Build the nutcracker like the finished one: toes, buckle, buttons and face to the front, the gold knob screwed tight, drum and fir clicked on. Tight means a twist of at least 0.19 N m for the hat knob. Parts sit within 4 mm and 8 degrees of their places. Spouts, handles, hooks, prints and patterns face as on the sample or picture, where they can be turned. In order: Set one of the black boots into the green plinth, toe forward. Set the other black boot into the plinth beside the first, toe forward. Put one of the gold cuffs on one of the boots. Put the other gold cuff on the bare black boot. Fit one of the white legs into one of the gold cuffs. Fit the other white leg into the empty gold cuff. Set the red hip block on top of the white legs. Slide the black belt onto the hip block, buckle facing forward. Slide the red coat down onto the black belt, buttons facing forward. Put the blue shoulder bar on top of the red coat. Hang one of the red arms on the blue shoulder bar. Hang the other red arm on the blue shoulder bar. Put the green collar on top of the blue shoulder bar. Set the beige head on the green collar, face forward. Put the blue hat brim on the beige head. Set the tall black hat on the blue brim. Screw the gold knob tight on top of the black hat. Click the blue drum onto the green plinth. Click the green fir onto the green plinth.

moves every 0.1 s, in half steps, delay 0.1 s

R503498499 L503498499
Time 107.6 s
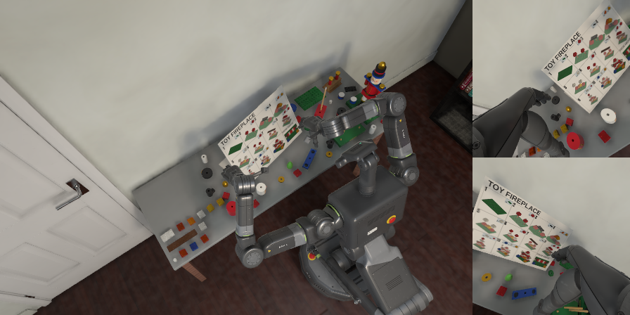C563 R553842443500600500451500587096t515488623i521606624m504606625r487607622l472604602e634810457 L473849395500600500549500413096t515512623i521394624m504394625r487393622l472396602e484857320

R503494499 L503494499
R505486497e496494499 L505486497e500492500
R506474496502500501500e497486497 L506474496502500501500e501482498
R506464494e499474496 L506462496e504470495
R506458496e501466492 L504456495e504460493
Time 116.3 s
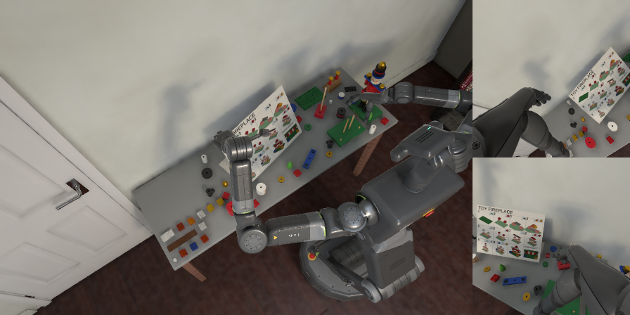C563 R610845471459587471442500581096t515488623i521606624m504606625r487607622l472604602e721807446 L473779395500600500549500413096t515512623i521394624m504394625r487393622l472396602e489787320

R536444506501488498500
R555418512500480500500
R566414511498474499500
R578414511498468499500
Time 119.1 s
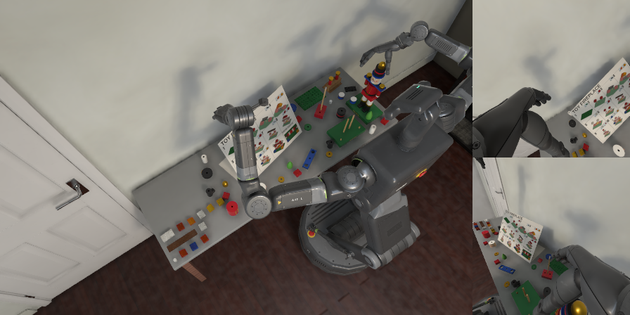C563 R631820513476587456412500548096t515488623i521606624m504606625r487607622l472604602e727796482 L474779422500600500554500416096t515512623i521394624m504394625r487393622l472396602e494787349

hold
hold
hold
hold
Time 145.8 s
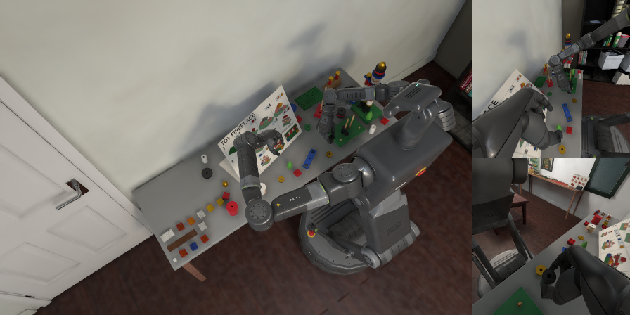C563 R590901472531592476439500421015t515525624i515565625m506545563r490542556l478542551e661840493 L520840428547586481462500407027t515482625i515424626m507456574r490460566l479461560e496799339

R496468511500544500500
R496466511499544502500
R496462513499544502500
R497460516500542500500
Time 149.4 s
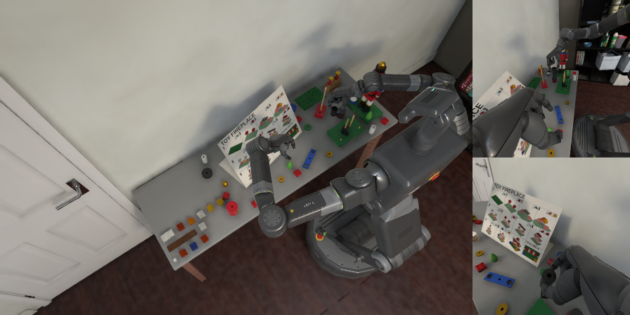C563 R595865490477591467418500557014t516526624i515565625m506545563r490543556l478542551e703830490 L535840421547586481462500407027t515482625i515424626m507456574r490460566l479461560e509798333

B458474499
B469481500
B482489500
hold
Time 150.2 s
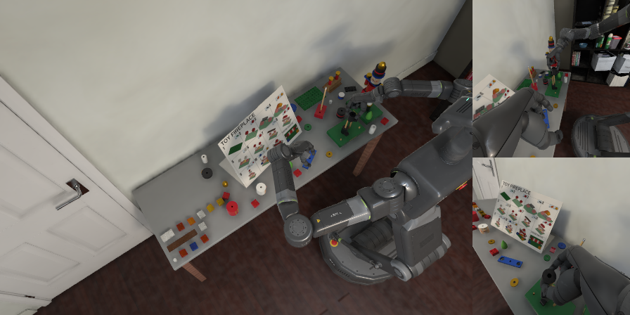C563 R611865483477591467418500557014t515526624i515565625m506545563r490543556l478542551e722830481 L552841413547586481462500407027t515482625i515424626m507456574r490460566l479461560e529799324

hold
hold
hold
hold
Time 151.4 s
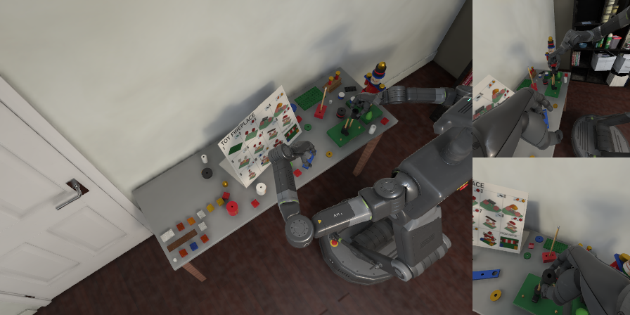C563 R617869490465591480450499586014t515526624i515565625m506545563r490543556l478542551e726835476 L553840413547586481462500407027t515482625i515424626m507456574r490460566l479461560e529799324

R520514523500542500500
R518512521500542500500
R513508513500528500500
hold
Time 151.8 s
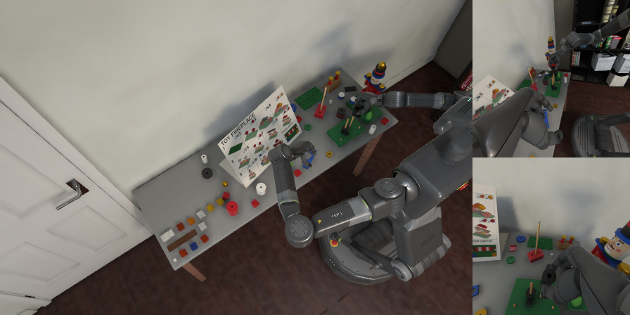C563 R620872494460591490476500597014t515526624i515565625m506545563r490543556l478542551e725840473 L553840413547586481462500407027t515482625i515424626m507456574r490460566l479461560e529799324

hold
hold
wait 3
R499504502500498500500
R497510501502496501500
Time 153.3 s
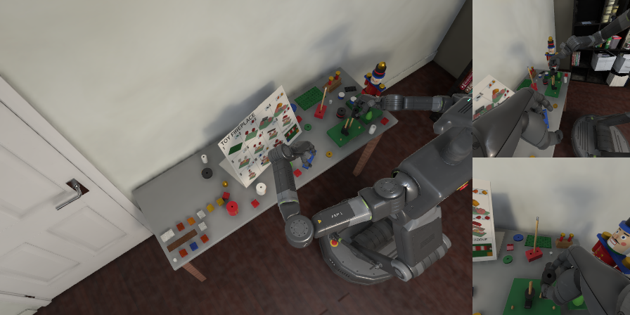C563 R620877495460591491476499597014t515526624i515565625m506545563r490543556l478542551e724842472 L553840413547586481462500407027t515482625i515424626m507456574r490460566l479461560e529799324

hold
hold
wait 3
R501496503
Re498492506
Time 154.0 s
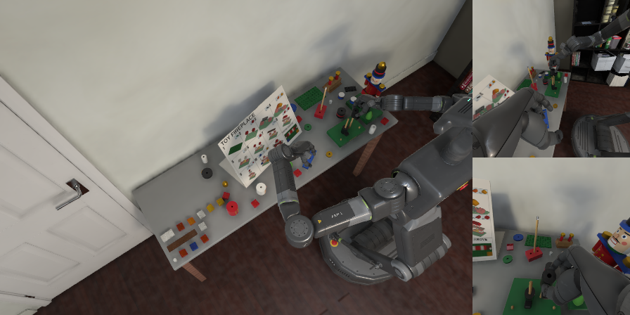C563 R620877495460591491476499597014t515526624i515565625m506545563r490543556l478542551e724842471 L553840413547586481462500407027t515482625i515424626m507456574r490460566l479461560e529799324

hold
hold
R502500501
R502520501
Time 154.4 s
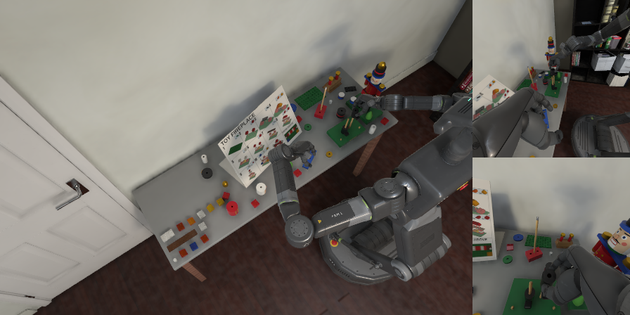C563 R620877495460591491476499597015t515525624i515565625m506545563r490543556l478542551e724841472 L553840413547586481462500407027t515482625i515424626m507456574r490460566l479461560e529799324

R502556501
R502586501
R502600501
R502600501e496530475
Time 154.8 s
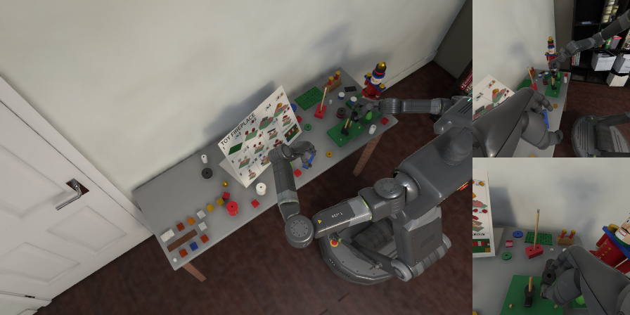C563 R620886495461591491476499597015t515525624i515565625m506545563r490543556l478542551e724845469 L553840413547586481462500407027t515482625i515424626m507456574r490460566l479461560e529799324

R502600501e491528476
R502580501
R502548501
R502520501t501508499i501493499
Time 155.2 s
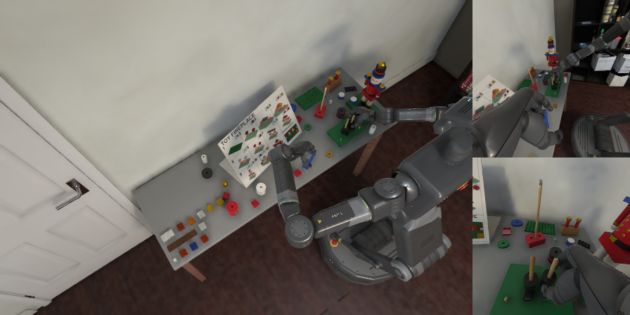C563 R620905495460591491476499597015t515525624i515565625m506545563r490543556l478542551e723850465 L553840413547586481462500407027t515482625i515424626m507456574r490460566l479461560e529799324

R502504501t500499500i500499500
Ri500501500
Rt500499500i500502500
Rt500498500i500502500
Rt500497500i500503500
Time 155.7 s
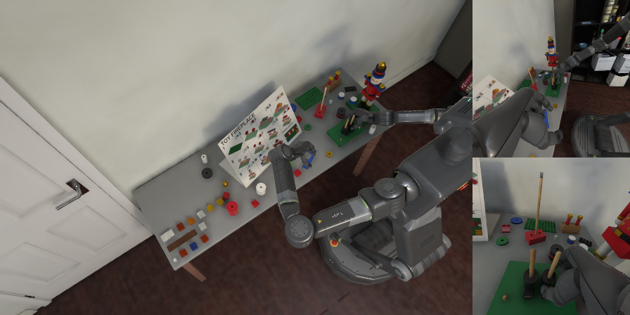C563 R620907495460591491476499597018t515523624i515567625m506545563r490543556l478542551e723851464 L553840413547586481462500407027t515482625i515424626m507456574r490460566l479461560e529799324

Rt500493500i500508500m500499504r500499502l501498502
Rt500495500m500498507r500498506l500499503
Rt500497500m500499509r500499505l501498506
Ri500502500r500499503l500499503
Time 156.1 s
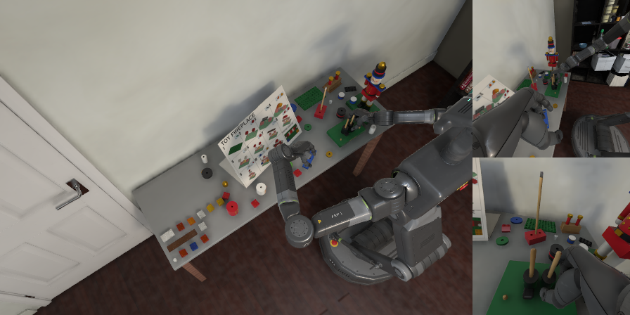C563 R620907495460591491476499597026t515518624i515574626m506543568r490541560l478541553e723851464 L553840413547586481462500407027t515482625i515424626m507456574r490460566l479461560e529799324

Rm500501504r500500502
Rm500500503r500500502l501499503
Rm500500502r500501503
Rr500500502
Rr500500502l500500502
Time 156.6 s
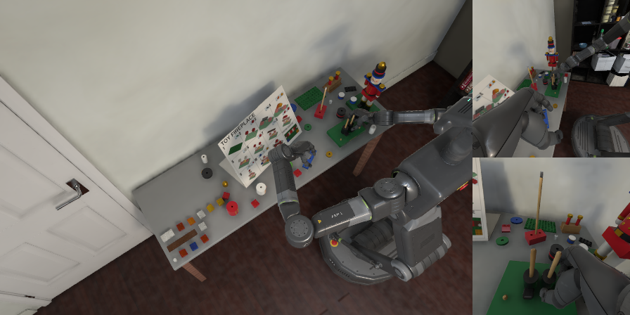C563 R620907495460591491476499597027t515517624i515575626m506543574r490541563l479539558e723851464 L553840413547586481462500407027t515482625i515424626m507456574r490460566l479461560e529799324

hold
Rr500499501
hold
Rt500497501i500505501
Rt500488502i500515501
Rt500478501i500524500
Rt500475498i500524497
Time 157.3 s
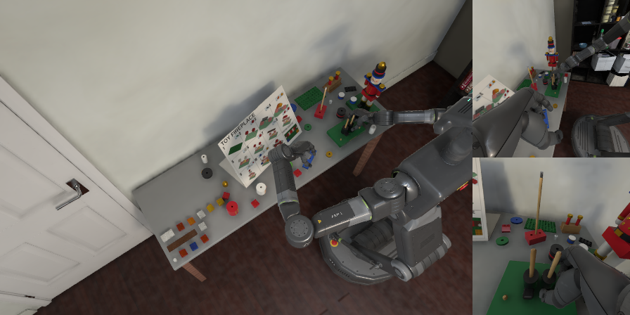C563 R620907495460591491476499597034t515514625i515581627m506543574r490540566l479539560e723851464 L553840413547586481462500407027t515482625i515424626m507456574r490460566l479461560e529799324

Rt501482497i501516497
hold
Rt500496499
Ri500502499
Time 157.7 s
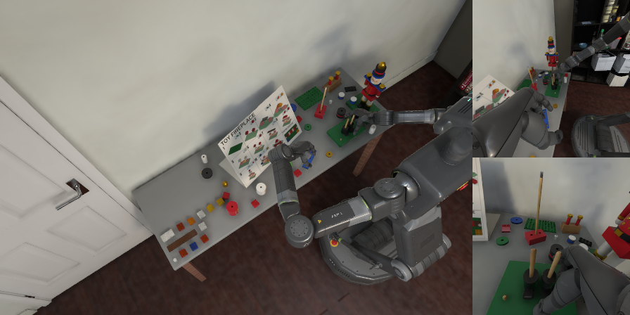C563 R620907495460591491476499597069t515489623i515604624m506543574r490540566l479539560e723851464 L553840413547586481462500407027t515482625i515424626m507456574r490460566l479461560e529799324

R502494501t500506501i500498501
R510470501500498500500t500511501i499492501
R520440503t500512501i499488501
R521408501500490500500t500511499i500487498
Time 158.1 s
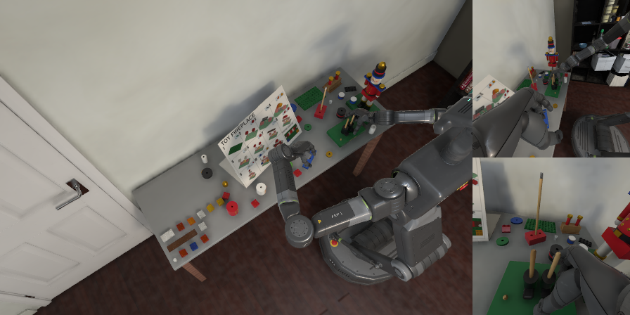C563 R620906495460591491475499597064t515494624i515601625m506543574r490540566l479539560e724850464 L553840413547586481462500407027t515482625i515424626m507456574r490460566l479461560e529799324

R509394492500482500500t500511493i500489492e525448538
R480398477498472499500t500512486i500489485e503452543
R450420460498464499500t501511484i501490485e474468540
R426446444499458497500t500504491i500497493e447486533
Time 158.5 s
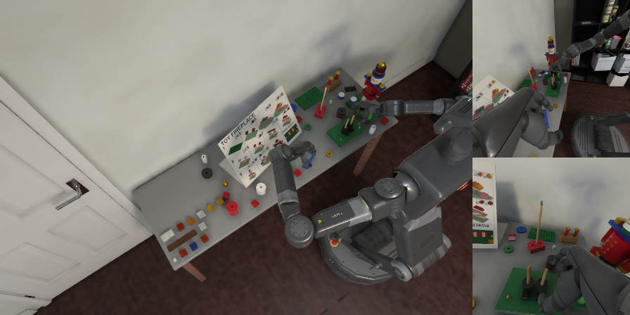C563 R622887493462592487466498594040t515509619i515584618m506543574r490540566l479539560e728842470 L553840413547586481462500407027t515482625i515424626m507456574r490460566l479461560e529799324

R417470432501458498500t500502496i500499499e433500524
R413498425499458497500t500503499i500499501m500500499l500500499
R417526426498458499500t500502498i500499497m500501500l501500500
R429556434497460501500t500502499i500499499m500501500
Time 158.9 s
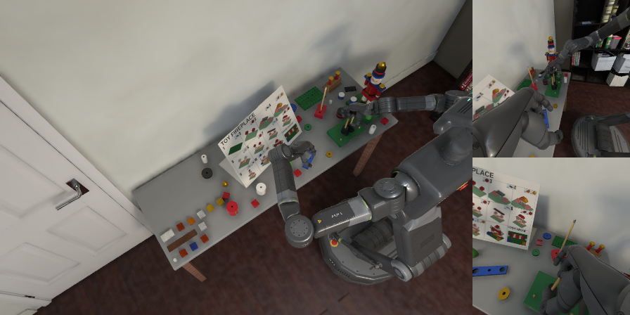C563 R606881481468592477441500581032t516515609i515579611m506543574r490540566l478539560e716841475 L553840413547586481462500407027t515482625i515424626m507456574r490460566l479461560e529799324

R442580445499464504500t500504499i500496499m500500498r500500498l500501498
R461594458499468502500t500499500i500499500m500499500r500500501l500501500
R474598464497472501500t500502500i500497499m500499499r500500499l500500499e465518486
R486588472499476502500t500498499i500501498m500500502r500500501l500500501e472510491
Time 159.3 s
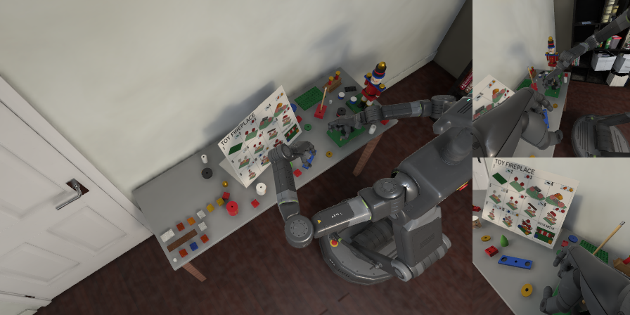C563 R594894469475592469422500563027t516518607i516576609m506544573r490540565l479540558e705846473 L553840413547586481462500407027t515482625i515424626m507456574r490460566l479461560e529799324

R494570479499480502500e478506495
R499540489r500500501l500500501
R503514497500496500500i500501500
R503498499
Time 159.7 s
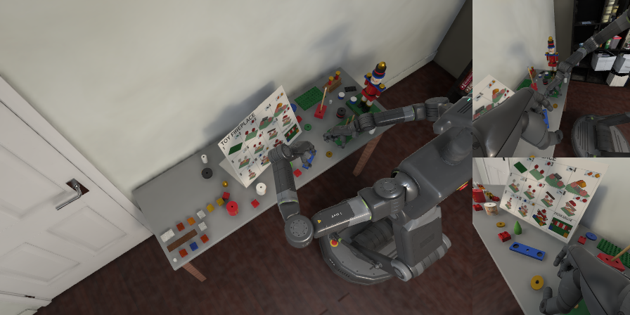C563 R592909464479591465414500552029t516517607i516577607m506544575r490540566l478539559e700847472 L553840413547586481462500407027t515482625i515424626m507456574r490460566l479461560e529799324

hold
hold
R502498501
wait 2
R494532487
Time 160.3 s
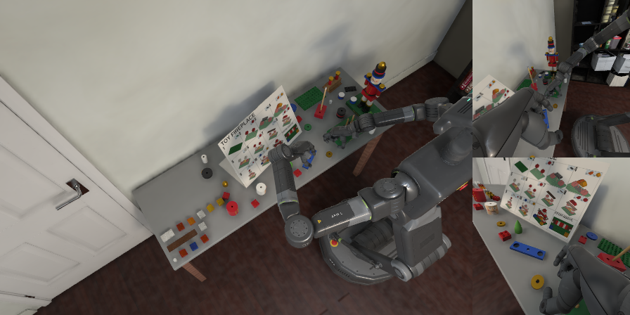C563 R592909464479591465414500552029t516517607i516577607m506544575r490540566l478539560e700848472 L553840413547586481462500407027t515482625i515424626m507456574r490460566l479461560e529799324

R485562474
R485572468
R488552479t500502500i500497500
R494534487t501505500i501495500
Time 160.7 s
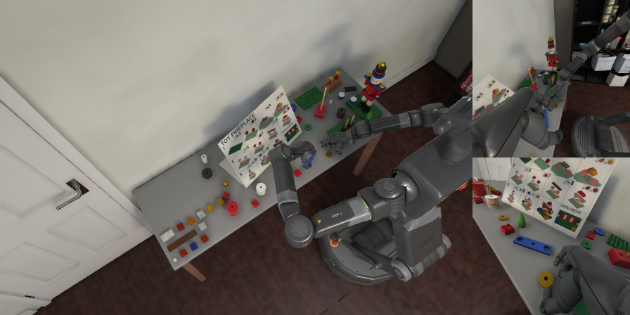C563 R590919460479591465414500551029t516517607i516577607m506544575r490540566l478539560e697852467 L553840413547586481462500407027t515482625i515424626m507456574r490460566l479461560e529799324

R499524491
R499512496t501505500i501495500
R501508498i500495500
Ri500495500
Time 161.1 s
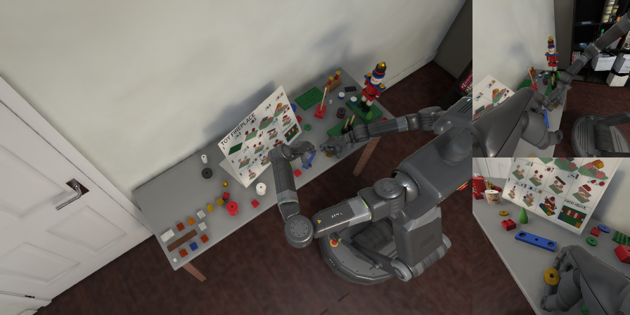C563 R589924458479591465414500552021t517522607i517571607m506544575r490540566l478539560e695854464 L553840413547586481462500407027t515482625i515424626m507456574r490460566l479461560e529799324

R503500499i500495500
Rt499498500i500499500
Rt499501499i500498499m500500498r500500499l501500499
Rt500504499i501496498m500500497r500500497l501500497
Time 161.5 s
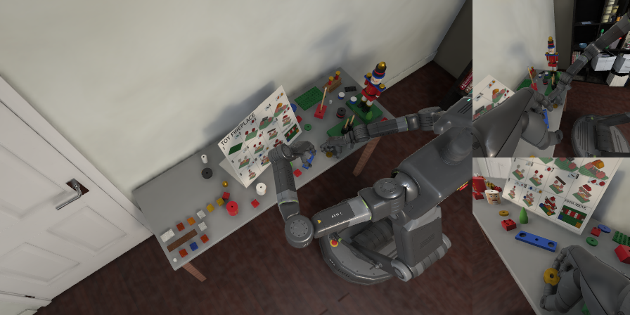C563 R589924458479591465414500552019t517522606i517568608m506544575r490540566l478539560e694855464 L553840413547586481462500407027t515482625i515424626m507456574r490460566l479461560e529799324

hold
Rt500503500m500500497r500500497
R502486501t499500499i500498499m500500497r500500497l500500498
R501466503m500500497l500500498
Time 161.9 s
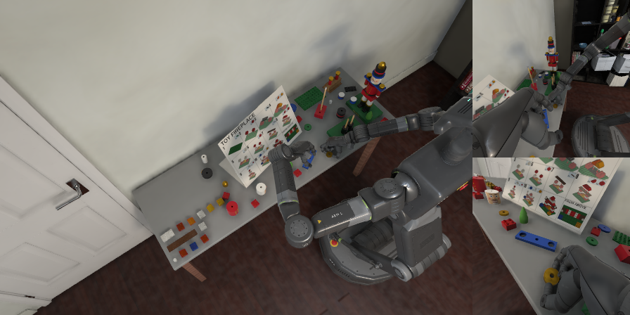C563 R589924458479591465414500552018t517523606i517568607m506544571r490540563l479539557e694855464 L553840413547586481462500407027t515482625i515424626m507456574r490460566l479461560e529799324

R504438508t499500499m500500497r500500497l500500498
R510416514500504500500t500502500i500496500m500500497l500501498
R516402522501506498500m500500497r500501498e528468535
R523400531501510498500e530464537
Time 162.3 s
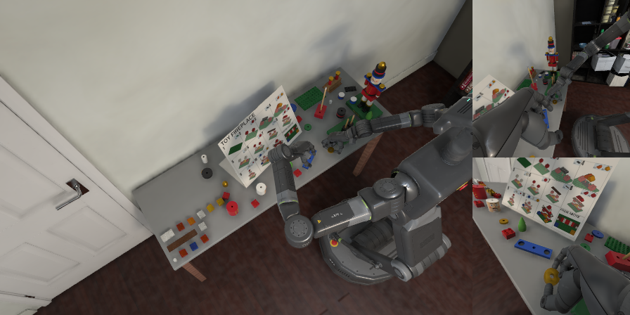C563 R590912460479591466415500553018t517523606i517568608m506544567r490540560l479540554e698852467 L553840413547586481462500407027t515482625i515424626m507456574r490460566l479461560e529799324

R529402541501512498500t500503499i501495498m500501498r500501499l500501499
R535406547501514498500t500504498m500501498r500501498l500501498
R541408556501516498500i501494497m500501498
R548418560499518497500t500505498i501493497
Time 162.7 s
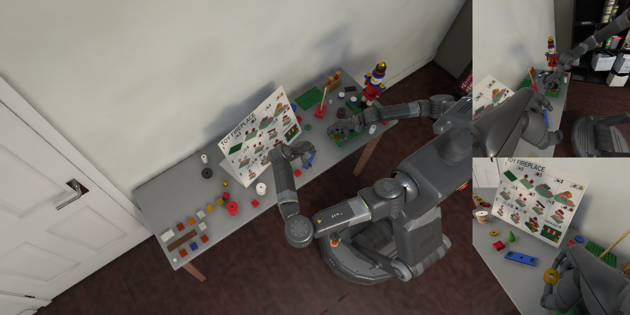C563 R595893468477592468420501560018t517524607i517568608m506545565r490541558l478541552e704845474 L553840413547586481462500407027t515482625i515424626m507456574r490460566l479461560e529799324

R556430567499518497500t500505498i501492497m500500499r500501499l500500499
R566448568496518499500m500500499
R573470571496518501500t500503499i501494498r499501499e566462509
R576494569496518501500t500501499i501496498e567468501
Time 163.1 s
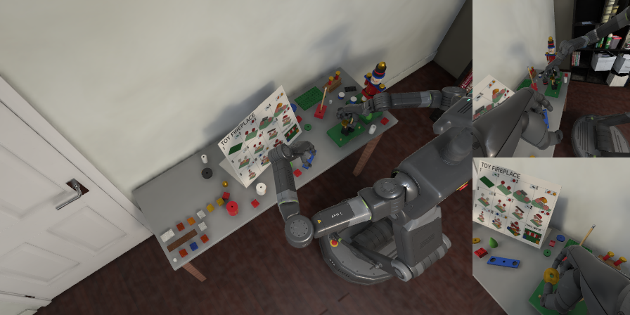C563 R606881481474592470428503570018t518524607i517568608m506545563r490542557l478541551e714838478 L553840413547586481462500407027t515482625i515424626m507456574r490460566l479461560e529799324

R566508562497516501500t499501499m500500501r500500501l501500501e556476496
R553514549498514499500m500499502
R534510532498510499500
R516504516
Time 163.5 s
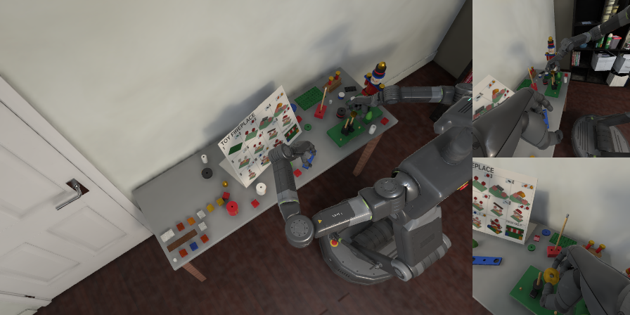C563 R618882493471591471436504577018t517524607i517568608m506544564r490542558l479541552e726833478 L553840413547586481462500407027t515482625i515424626m507456574r490460566l479461560e529798324

hold
hold
R501500498
hold
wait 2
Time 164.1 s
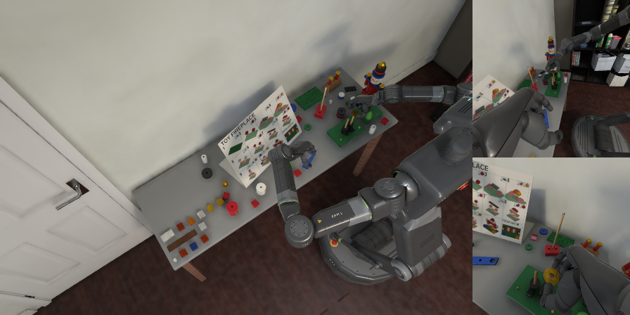C563 R619883494471591471437504577017t517524607i517568608m506544565r490542558l479541552e727832477 L553840413547586481462500407027t515482625i515424626m507456574r490460566l479461560e529799324

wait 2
R504504501503500499500
R504508501505500497500
R504512499
R503510499
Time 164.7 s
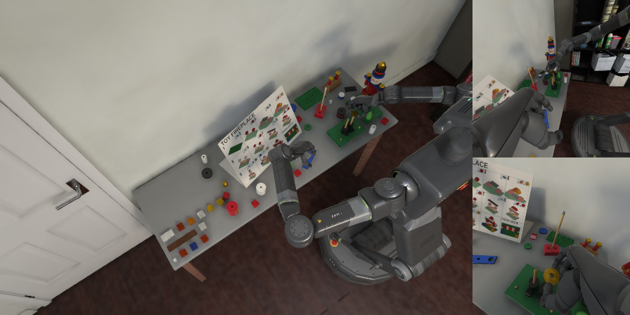C563 R619884494472592473437503578017t517524607i517568608m506544565r490542558l479541552e727833477 L553840413547586481462500407027t515482625i515424626m507456574r490460566l479461560e529799324

R502512501
R500510500
R502510501
R502508501
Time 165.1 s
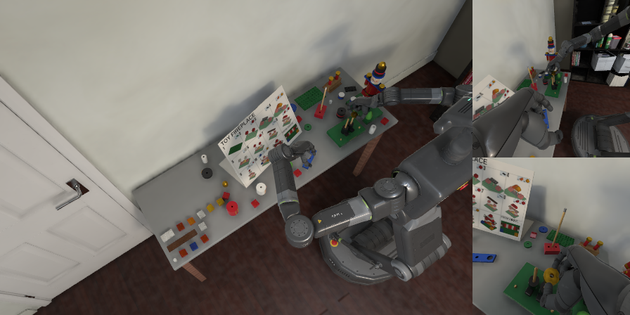C563 R619886494472592473437503578017t517524607i517568608m506544565r490542558l479541552e726834477 L553840413547586481462500407027t515482625i515424626m507456574r490460566l479461560e529799324

hold
hold
hold
R503534499
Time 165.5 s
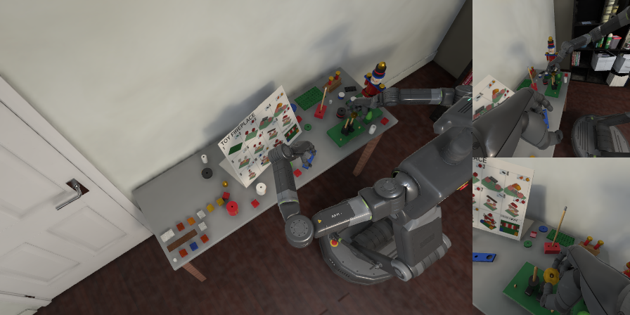C563 R619887494472592473437503578017t517524607i517568608m506544565r490542558l479541552e726834476 L553840413547586481462500407027t515482625i515424626m507456574r490460566l479461560e529799324

R503568499
R503592499t500502499m500500501r500500501l500499501
R500584500502500501500
R502560501t500501499i500496499
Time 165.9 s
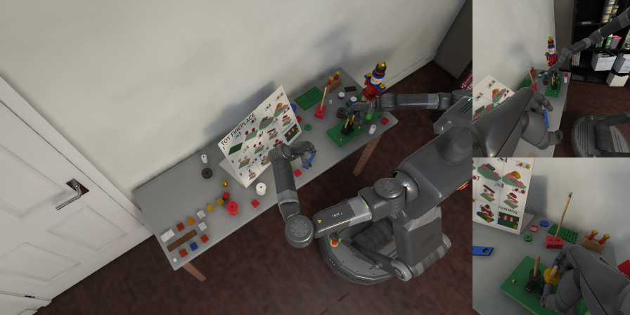C563 R619900494472592473437503577017t517524607i517568608m506544565r490542558l479541553e725839474 L553840413547586481462500407027t515482625i515424626m507456574r490460566l479461560e529799324

R503532499i500497499
Rt500501500i500499500
Rt500499500i500501500
hold
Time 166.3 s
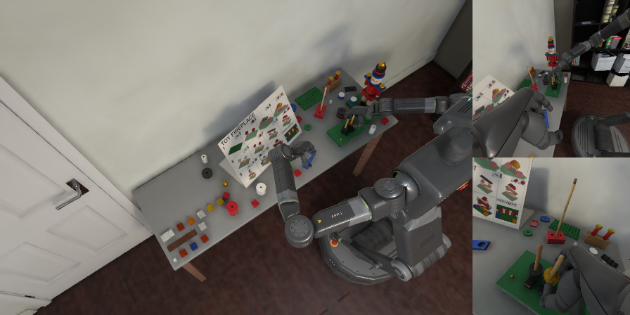C563 R619906494472592474437503578018t518524607i517568608m506544566r490542559l478540553e723842472 L553840413547586481462500407027t515482625i515424626m507456574r490460566l479461560e529799324

Rt499497500i500502500
Rt499497500i500502500
Rt499494500i499507500m500500501r500500501l500500501
Rt499495500i499507500m500499504r500500502l500499503
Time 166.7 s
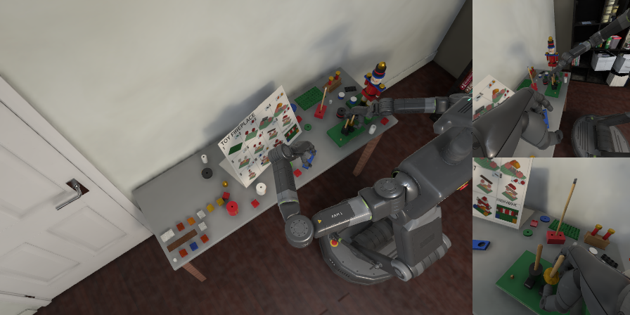C563 R619906494472592474437503578022t517520607i517571608m506544566r490542559l478540553e723842472 L553840413547586481462500407027t515482625i515424626m507456574r490460566l479461560e529799324

Rm500500506l500499504
Rm500500506r500500502l501499504
Rm500500504r500500502l501500503
Rm500500503
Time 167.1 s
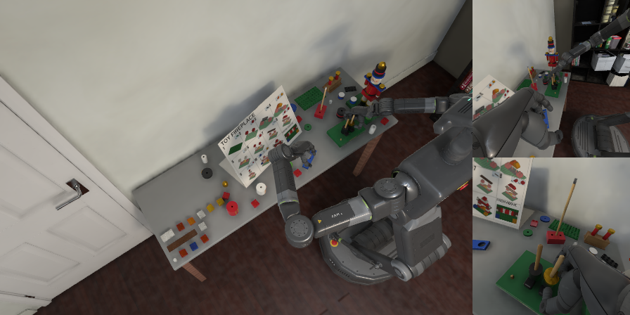C563 R619906494472592474437503578029t516516607i516577608m506544572r490542561l479539557e723842472 L553840413547586481462500407027t515482625i515424626m507456574r490460566l479461560e529799324

Rr499500502l500500502
hold
Rr500500502
hold
Rr500499501 Lt500501500i500499500
Rr500499501 Lt500507501i500491501
Lt500518501i500481501
Rr500499501 Lt500526499i500475499
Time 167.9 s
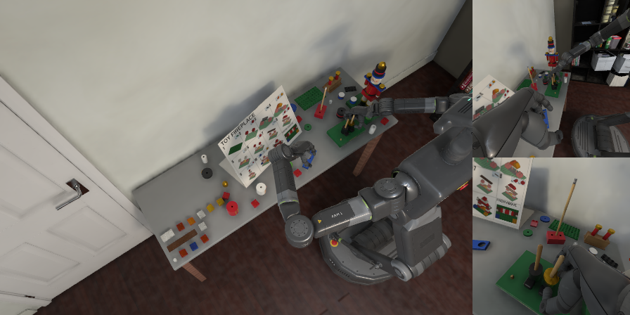C563 R619906494472592474437503578029t516516607i516577608m506543574r490541565l479539560e723842472 L553840413547586481462500407029t515483625i515422626m507456574r490460566l479461560e529799324

Lt500524497i500479497
hold
hold
hold
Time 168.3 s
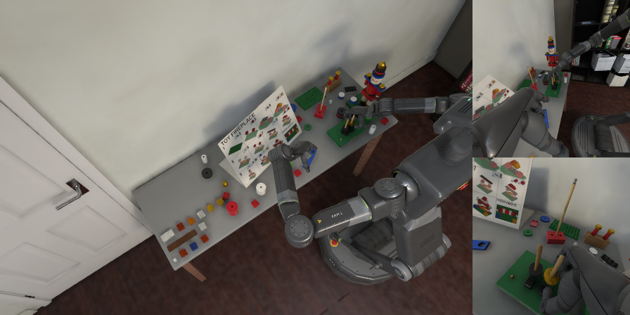C563 R619906494472592474437503578029t516516607i516577608m506543574r490540566l479539560e723842472 L553840413547586481462500407069t515510624i515396624m507456574r490460566l479461560e529799324

hold
R521480501499502502500 L486528497501486503500t500489501i500505501
R544464500499506502500e548472501 L472560495501474504500t500484501i500511501
R576460494501512503500 L464584494500464506500t500484498i500512501
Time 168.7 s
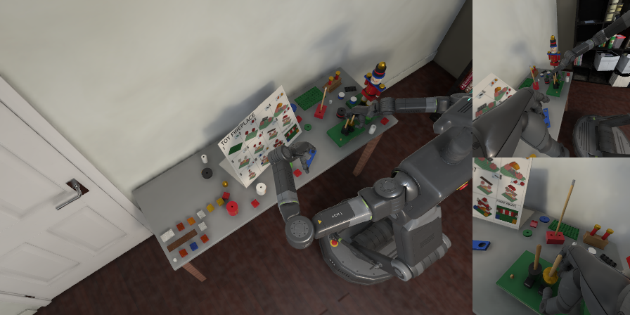C563 R621904494471592474438503578029t516516607i516577608m506543574r490540566l479539560e724842472 L551844413547587484467500406064t515507624i515400625m507456574r490460566l479461560e529798323

R595470481502516501500 L463586498502462507500t500488492i500508499
R607480475500516500500 L459590503502462507500t501487483i500508491
R612482474500516500500 L453594508502462507500t501490485i500510485
R611484476500516500500 L454598512500462506500t500495491i501511483
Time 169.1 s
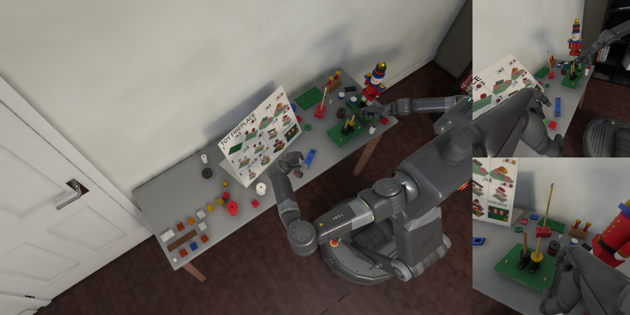C563 R639899491468592478446502584029t516516607i516577608m506543574r490540566l479539560e741835468 L543861413546589496492500400038t516488613i515414622m507456574r490460566l479461560e531799318

R609486477502514501500 L451598513500462506500t499499499i500503497
R604492480502512501500 L451598515500464506500t500495499i500502503m500500499r500500498l500500499
R597496482502510501500 L452598518500464506500t499500500i500499499m500500501r500500499l500501500
R579500484500508500500 L453598520499464504500t500497499i501505495m500500499l500500499
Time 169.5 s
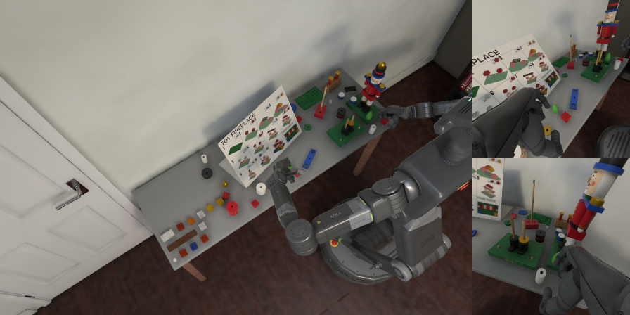C563 R660896487466592482454500589029t516516607i516577608m506543574r490540566l479539560e758823461 L533881416543590507516500401030t516483608i515421614m507456574r490460566l479461559e531803320

R559500488500506500500 L454598523499466504500t500496500i501507494m500500497r500500497l500500497
R534500492 L454594523499468504500t501493499i501508497l501500497e496542543
L457586522499470504500t500502499i500498498m500500501r500500501l500500501
L462568519499474502500r500500502l500500502
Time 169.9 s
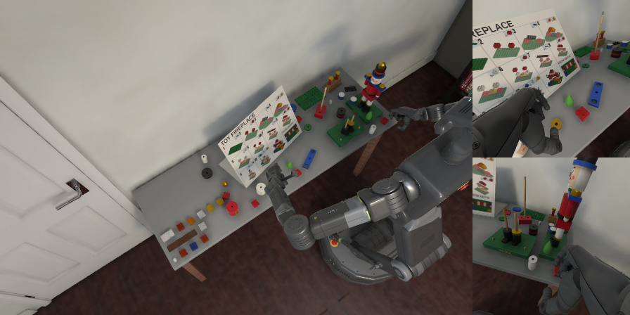C563 R671896485465592484457500590029t516516607i516577608m506543574r490540566l479539560e765813457 L524900420538591515538500408021t516478607i517428608m507456571r490460563l479461557e530812327

L472554514499480502500l500500502
L482528509i500498500r500500501l500500501
hold
L500500500
